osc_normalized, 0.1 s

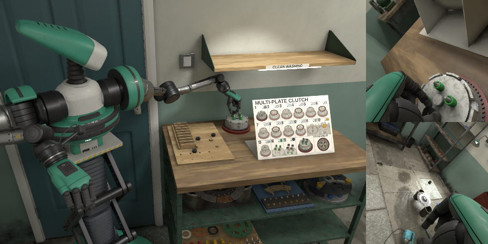R 487 -204 277, 13 2 -99, 97 21 13, 5, tips 15 32 125, 16 61 126, 7 43 74, -10 40 66, -21 39 59. L 114 868 103, 0 0 -100, -77 -64 0, 3, tips 23 -33 124, 16 -58 124, 6 -45 63, -10 -43 56, -22 -42 51. Base. Camera 1077 -388 801, -67 59 -44, 66 75 0

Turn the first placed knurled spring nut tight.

[0.000, 0.000, 0.000, 0.000, 0.000, 0.000, 0.89, 0.000, 0.000, 0.000, 0.000, 0.000, 0.000, 0.000, 0.000, 0.000, 0.000, 0.000, 0.000, 0.000, 0.000, 0.000, 0.003, 0.000, -0.002, 0.000, 0.000, 0.000, 1.00, 0.006, 0.021, 0.012, -0.004, -0.022, 0.012, 0.000, 0.000, 0.000, 0.000, 0.000, 0.000, 0.000, 0.000, 0.000, 0.000, 0.000, 0.000]
